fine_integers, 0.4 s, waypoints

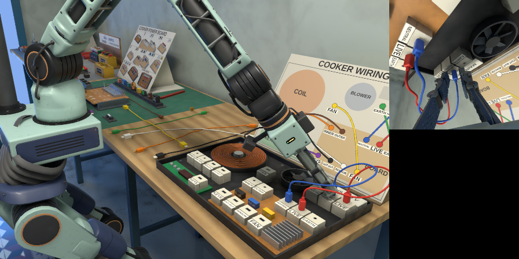R 415 -567 864, 49 -39 -78, 61 79 -1, 25. Base. Camera -195 -942 1257, 53 76 -38, 82 -58 0
41513,-56688,86427,7951,23584,-2945,2486,0,0,0

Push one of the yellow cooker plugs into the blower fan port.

37041,-51813,96967,7821,23974,-2555,2488,-9,18,-1
